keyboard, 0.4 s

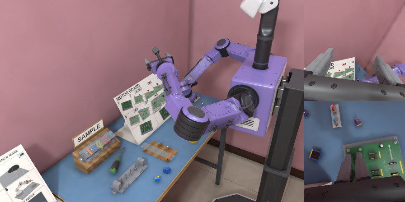R 221 930 1512, 30 85 43, 82 0 -58, 12. L 4 488 1217, -21 7 98, 96 -18 21, 94. Base. Camera 987, -2 51 86, 100 4 0

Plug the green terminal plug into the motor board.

R> a1 f4 w1 x5
